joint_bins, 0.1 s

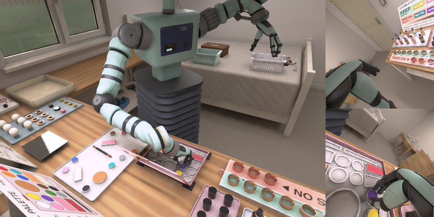R joints 23 41 -29 84 -124 77 95, 435 -226 34, 1 0 -100, 20 98 0, 16, tips 13 25 104, 20 53 106, 5 54 105. L joints 113 79 -88 132 -127 86 -124, 418 177 411, 0 0 -100, -100 0 0, 81, tips 13 10 103, 18 -89 104, 3 -90 105. Torso joints 325. Base. Camera 863 -554 642, -73 43 -53, 53 85 -4

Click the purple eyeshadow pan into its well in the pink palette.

128 128 128 128 128 128 128 35 128 131 127 128 126 127 127 126 127 128 128 128 128 128 128 128 255 128 128 128 128 128 128 128 128 128 128 128 128 128
